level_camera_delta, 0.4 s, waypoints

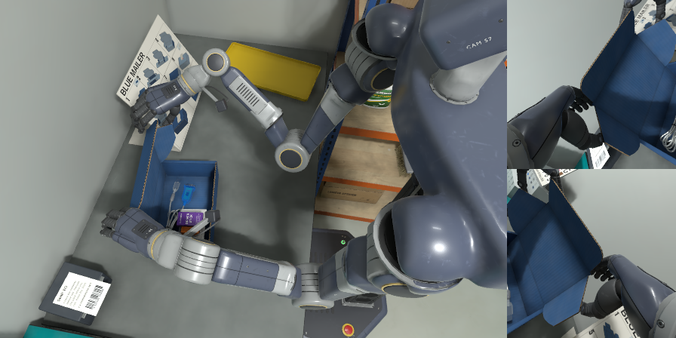R -257 728 581, -49 87 -9, -70 -45 -55, 59, tips 14 10 124, 21 84 125, 4 84 125, -13 85 121, -28 87 110. L -261 728 279, -49 87 10, 68 45 -57, 60, tips 15 -10 124, 21 -84 125, 4 -84 125, -13 -85 122, -27 -87 109. Base. Camera 1760, 1 85 52, 100 -1 0

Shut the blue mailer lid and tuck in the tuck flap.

R518512470482516485501t501499500i500500500m500500500r500500500l500500500 L519512529518484485501t500500500i500500500m500500500r500500500l500500500
